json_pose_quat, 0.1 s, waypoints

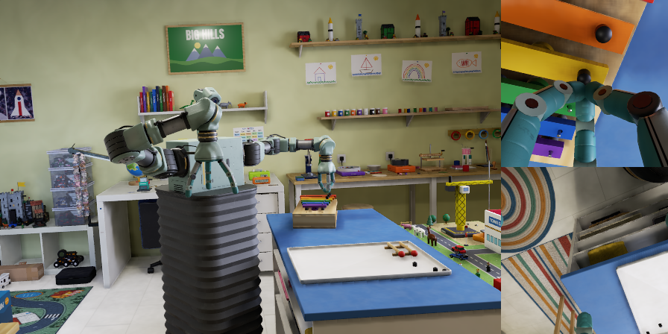R 443 -274 331, 0 0 -100, 0 100 0, 142, tips 0 -82 147, 71 41 147, -71 41 147. L 40 733 150, 0 0 -100, 11 99 0, 0, tips 0 8 147, 6 -3 147, -6 -3 147. Base. Camera 1637 -1097 557, -77 63 -11, 64 77 -5
{"right": {"position": [0.443, -0.274, 0.331], "rotation": [0.001, 0.000, -1.000, 0.000], "gripper": 0.142, "thumb": [0.000, -0.082, 0.147], "index": [0.071, 0.041, 0.147], "middle": [-0.071, 0.041, 0.147]}, "left": {"position": [0.040, 0.733, 0.150], "rotation": [0.001, -0.056, -0.998, -0.002], "gripper": 0.000, "thumb": [0.000, 0.008, 0.147], "index": [0.006, -0.003, 0.147], "middle": [-0.006, -0.003, 0.147]}, "base": [0.000, 0.000, 0.000]}

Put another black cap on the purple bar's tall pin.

{"left": {"position": [0.040, 0.733, 0.154], "rotation": [0.005, -0.056, -0.998, -0.001], "thumb": [0.000, 0.004, 0.145], "index": [0.001, 0.000, 0.144], "middle": [-0.001, 0.001, 0.144]}}
